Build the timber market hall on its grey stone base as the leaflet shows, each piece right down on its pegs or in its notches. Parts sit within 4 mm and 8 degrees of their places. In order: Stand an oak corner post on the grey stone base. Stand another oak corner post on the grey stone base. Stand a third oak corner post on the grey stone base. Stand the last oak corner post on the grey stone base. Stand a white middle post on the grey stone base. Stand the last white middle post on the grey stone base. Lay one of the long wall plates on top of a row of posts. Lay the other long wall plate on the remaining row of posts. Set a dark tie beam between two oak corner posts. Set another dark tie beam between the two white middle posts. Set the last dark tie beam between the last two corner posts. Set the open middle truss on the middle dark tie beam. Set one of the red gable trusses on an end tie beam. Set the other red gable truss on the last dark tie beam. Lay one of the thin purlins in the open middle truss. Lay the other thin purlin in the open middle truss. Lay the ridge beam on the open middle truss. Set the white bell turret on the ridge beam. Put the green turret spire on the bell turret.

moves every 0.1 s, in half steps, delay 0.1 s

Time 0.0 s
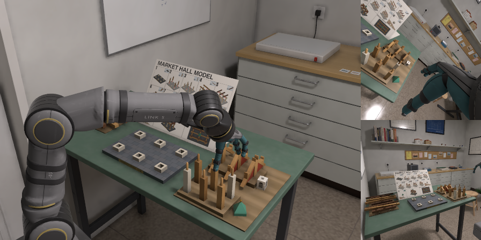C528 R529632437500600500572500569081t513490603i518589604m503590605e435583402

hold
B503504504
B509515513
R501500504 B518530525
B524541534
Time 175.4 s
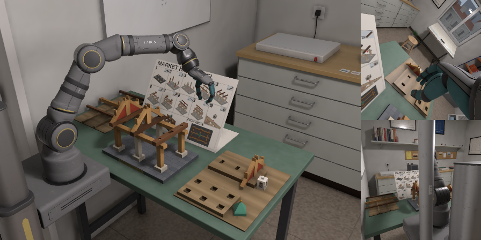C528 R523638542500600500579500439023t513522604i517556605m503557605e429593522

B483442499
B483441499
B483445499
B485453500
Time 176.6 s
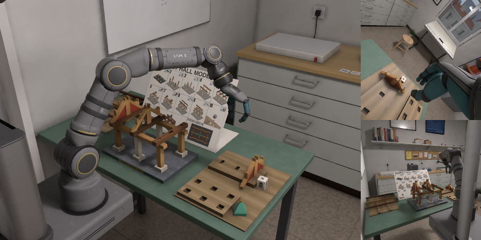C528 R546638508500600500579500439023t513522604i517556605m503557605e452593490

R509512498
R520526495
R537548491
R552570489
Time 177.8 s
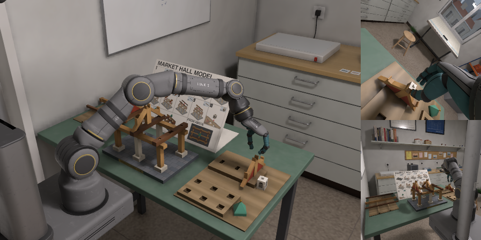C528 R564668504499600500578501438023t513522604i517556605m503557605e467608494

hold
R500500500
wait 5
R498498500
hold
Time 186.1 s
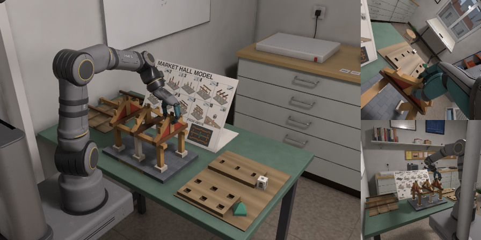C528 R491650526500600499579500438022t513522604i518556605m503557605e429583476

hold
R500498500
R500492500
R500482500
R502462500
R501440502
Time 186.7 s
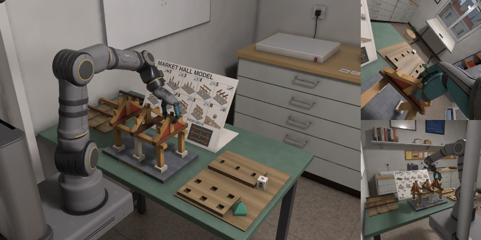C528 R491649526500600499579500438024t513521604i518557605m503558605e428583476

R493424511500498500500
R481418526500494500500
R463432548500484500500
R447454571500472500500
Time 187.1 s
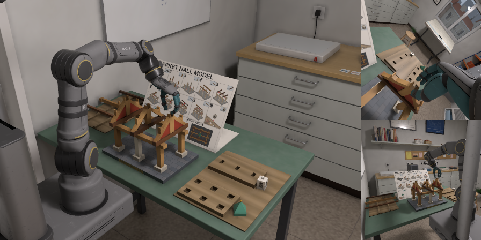C528 R490638527500600499579500439024t513521604i518557605m503558605e428582474

R432482590500462500500
R425504599500454500500
R422518602500450500500
R422526602500448500500
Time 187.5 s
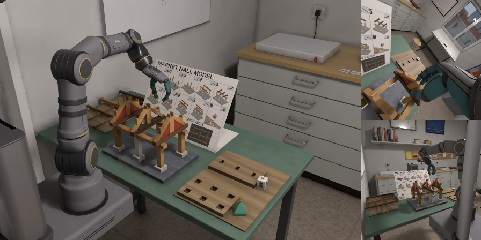C528 R480633540500600499589500454024t513521604i518557605m503558605e427583477

R423530600502448500500
R423532600502448500500
R423530600502448500500
R422530602502448500500
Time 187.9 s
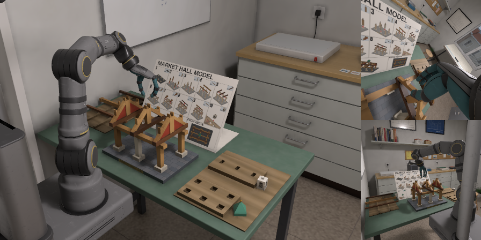C528 R468638555500600499598499480024t513521604i518557605m503558605e426584482

R422530602501448502500
R425532601501448502500
R425532601501448502500
R425532601502448500500
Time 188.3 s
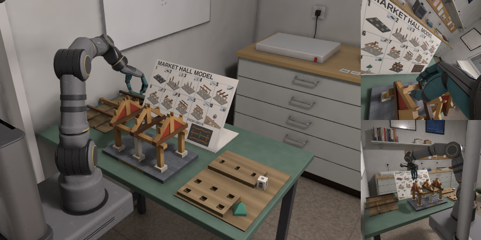C528 R456642571500600499600500508024t513521604i518557605m503558605e424586489

R423530600502448500500
R423530600502448500500
R423532600502448500500
R425534601502448500500
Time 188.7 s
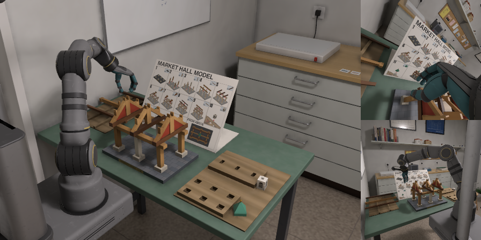C528 R444647587500600499593500536024t513521604i518557605m503558605e422590498

R427540599502448500500
R428544597502448500500
R430556596502448500500
R431570594502452500500
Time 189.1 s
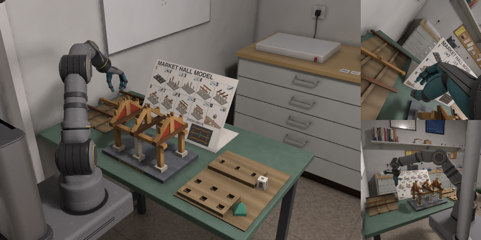C528 R431653603500600499580500560024t513521604i518557605m503558605e421597508

R437588585502462500500
R446606573502474500500
R461618554
R477618535
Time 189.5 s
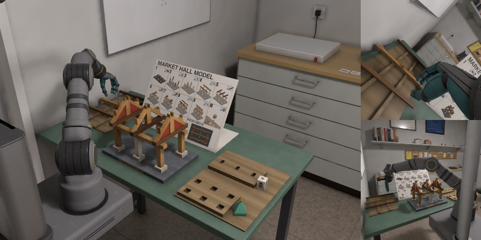C528 R421666617501600499564500577024t513521604i518557605m503558605e418608518

R489604518
R496582507
R500556502
hold
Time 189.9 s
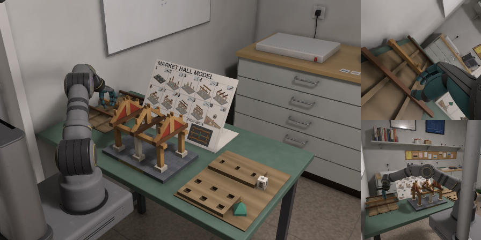C528 R417683621500600500562500578024t513521604i518557605m503558605e416617524

hold
hold
R502500499
hold
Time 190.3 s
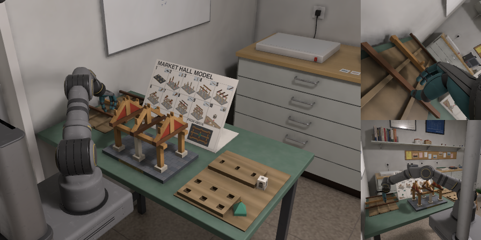C528 R417687622500600500562500578024t513521604i518557605m503558605e416619525

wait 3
R502498499
hold
hold
R503516497t500501500i500499500m500498500
R503530497500498502500
R503538497
R503532497
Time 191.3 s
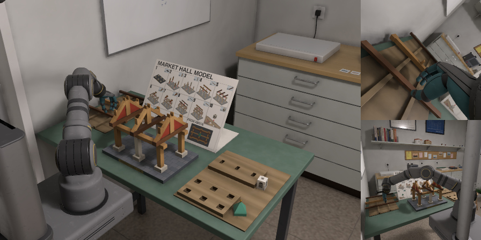C528 R418689621500600500562500578022t513522604i518557605m503557605e416619525

R502520499
R500512498
hold
hold
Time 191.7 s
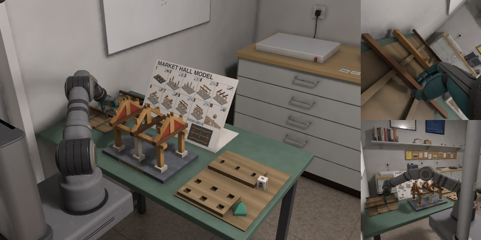C528 R418693621500600500562500579022t513522604i518556605m503556605e416620525

hold
R500504498t500505500i500495500m500495500
hold
R500506498i500495500m500495500
Rt500504500i500495500m500495500
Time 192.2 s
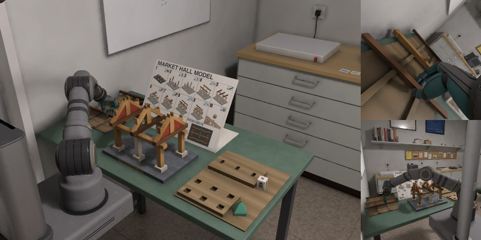C528 R418693621500600500562500579015t513525604i518553605m503553605e416620525

Rt500504500i500495500m500495500
Rt500504500i500494500
Rt500503499i500498499m501500500
R500502498t500508497i499496498m501499499
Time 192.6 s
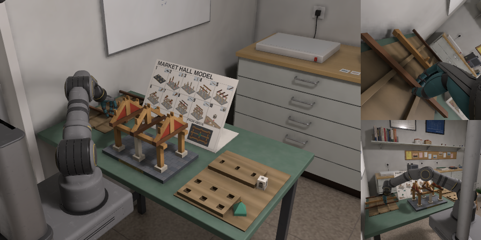C528 R418693621500600500562500579009t513527605i518549606m503549605e416620525

R500492498t501512496i499493497m501498499
R500474498t501512496i499492497
R500444498t501512496m500496499
R502414499
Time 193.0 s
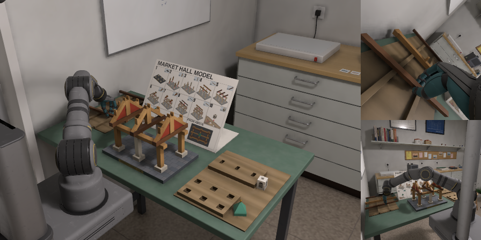C528 R418692621500600500562500579008t513529604i518549605m504550605e416620525

R502386499
R502368499500502500500
R504356493
R508354485
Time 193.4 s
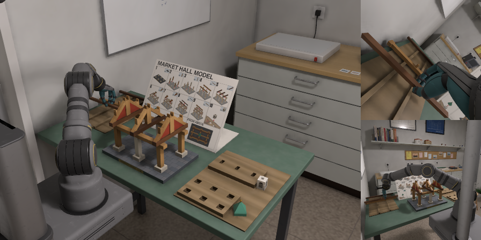C528 R418677621500600500562500579008t513529604i518549605m504549605e417615523

R519360466
R531370444
R543390420
R554408400
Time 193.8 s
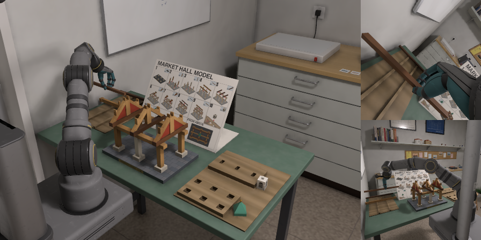C528 R420655617500600500562500578007t513529604i518549605m504549605e418606517

R560430385
R567446377
R568460371
R570470369
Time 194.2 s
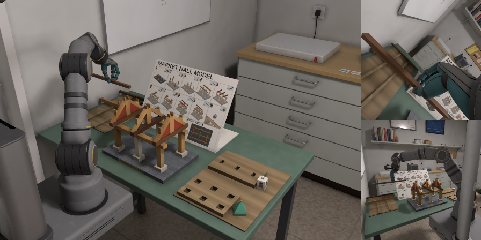C528 R428643601500600501562500578007t513529604i518549605m504549605e423591500

R571476367500502502500
R573478368
R571480367
R571480367
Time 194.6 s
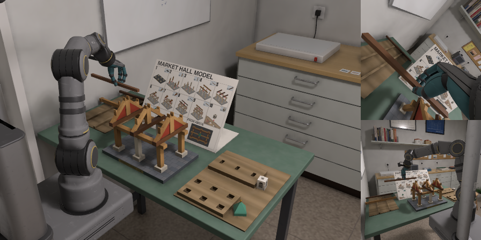C528 R439638581499600501562499578007t513529604i518549605m504549605e424583480

R571480367
R573480368
R573484368
R571490367
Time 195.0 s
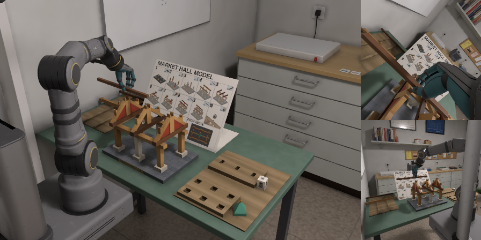C528 R450635560499600501563499578007t513529604i518549605m504549605e423582460

R570506371498502501500
R566522379
R554546402
R542562426
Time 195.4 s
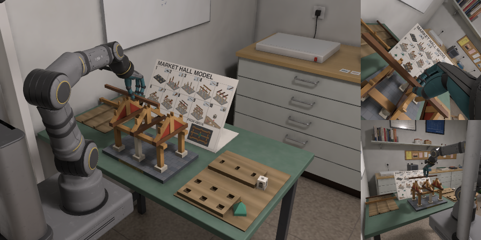C528 R460635540499600501563500577007t513529604i518549605m504549605e420586444

R525564457
R514552477
R506534491
R503520497
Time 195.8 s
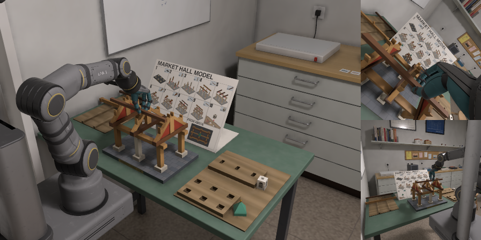C528 R465644530499600501563500577007t513529604i518549605m504549605e418588438

hold
R502506500
hold
hold
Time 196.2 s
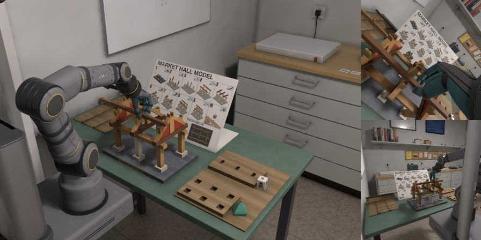C528 R466646530499600500564501577007t513529604i518549605m504549605e418588438

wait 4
R501500502
hold
hold
hold
R502504500502500499500
R504508501505500497500
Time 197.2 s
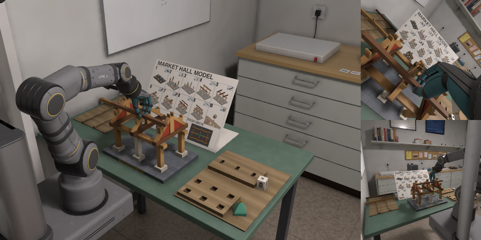C528 R466647530499600500564501577007t513529604i518549605m504549605e418588438

R502510500t502511497m500496498
R502512500
R502514500
R502516500
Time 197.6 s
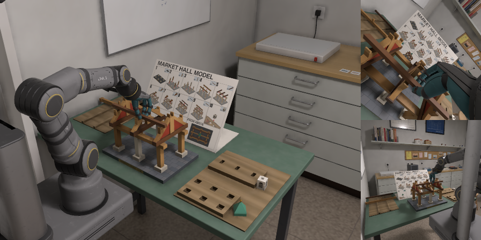C528 R466648530500600502564498577007t513529604i518549605m503549605e417588438

hold
hold
hold
hold
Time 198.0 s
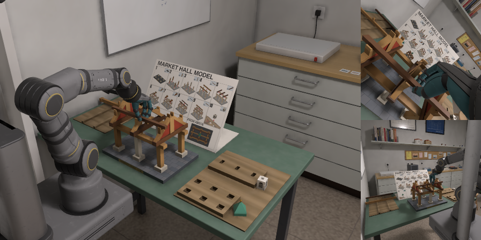C528 R466650530500600502563498577007t513529604i518549605m503549605e417588438

R504506501501498504500
R504510499502498507500
R504510499502498507500
hold
hold
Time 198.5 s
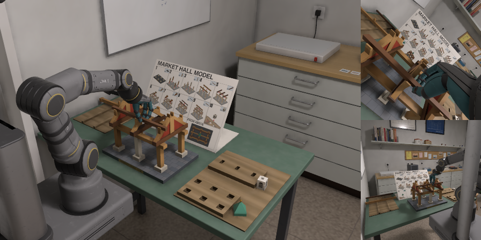C528 R466651530498600503563499578007t513529604i518549605m503549605e418588438

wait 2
Rt500506498i500496498m500498499
Rt499500500i500499500m500499500
R501500502t500499500i500501500m500501500
Rt500498500i500502500m500502500
Rt500498500i500502500m500503500
R502500500t500498500i500503500m500503500
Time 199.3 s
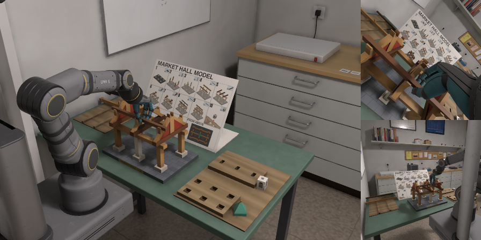C528 R466651530497600503563499578011t513526605i518550605m503550605e419588438

Rt500496500i500506500m500504500
Ri500505500m500504501
hold
Ri500501500
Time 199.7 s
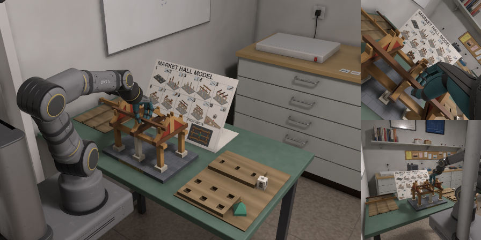C528 R466651530497600503563499578019t513523605i518555605m503554605e419588438

Rm500501500
R502498500
R502492500
R502484500
R501466502
R503444503
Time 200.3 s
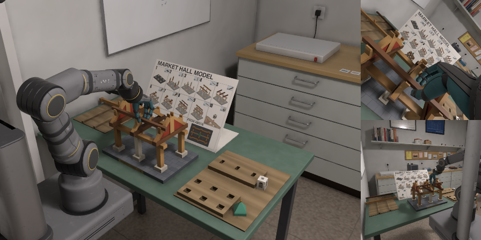C528 R466650530497600504563499578021t513522605i518556605m503556605e418588438

R505422514
R511406530
R519404556
R526416585
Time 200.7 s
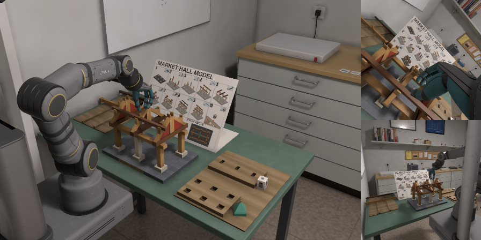C528 R467638533497600504563499578021t513522605i518556605m503556605e419588438

R534436610498498500500
R538460627
R540480636
R541498638499500498500
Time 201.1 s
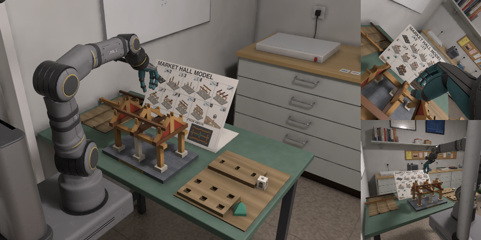C528 R472628549497600502562500578021t513522605i518556605m503556605e424583453

R541508638
R543516639
R543518639500500498500
R543520639
